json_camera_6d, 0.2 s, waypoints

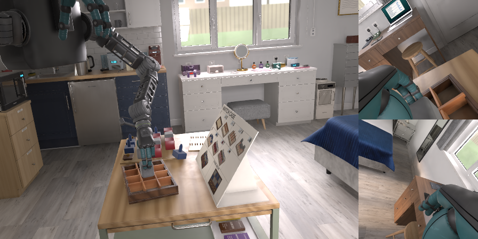R -193 -176 599, 7 96 28, 91 6 -41, 96, tips 15 -12 123, 21 106 124, 4 106 125, -13 107 122. L -133 174 1175, 8 97 22, -28 -19 94, 52, tips 15 -14 124, 24 -80 126, 6 -80 125, -10 -42 56. Base. Camera 590, -7 -96 -28
{"right": {"position": [-0.193, -0.176, 0.599], "rotation": [0.412, -0.281, 0.867, 0.908, 0.055, -0.414], "gripper": 0.096, "thumb": [0.015, -0.012, 0.123], "index": [0.021, 0.106, 0.124], "middle": [0.004, 0.106, 0.125], "ring": [-0.013, 0.107, 0.122]}, "left": {"position": [-0.133, 0.174, 1.175], "rotation": [-0.957, 0.138, -0.255, -0.278, -0.188, 0.942], "gripper": 0.052, "thumb": [0.015, -0.014, 0.124], "index": [0.024, -0.080, 0.126], "middle": [0.006, -0.080, 0.125], "ring": [-0.010, -0.042, 0.056]}, "base": [0.000, 0.000, 0.000]}

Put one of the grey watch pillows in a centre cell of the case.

{"right": {"position": [-0.193, -0.176, 0.599], "rotation": [0.412, -0.281, 0.867, 0.908, 0.055, -0.414], "gripper": 0.096, "thumb": [0.015, -0.012, 0.123], "index": [0.021, 0.106, 0.124], "middle": [0.004, 0.106, 0.125], "ring": [-0.013, 0.107, 0.122]}, "left": {"position": [-0.131, 0.180, 1.178], "rotation": [-0.957, 0.144, -0.253, -0.278, -0.194, 0.941], "gripper": 0.036, "thumb": [0.015, -0.026, 0.123], "index": [0.024, -0.073, 0.125], "middle": [0.006, -0.075, 0.124], "ring": [-0.010, -0.042, 0.056]}, "base": [0.000, 0.000, 0.000]}
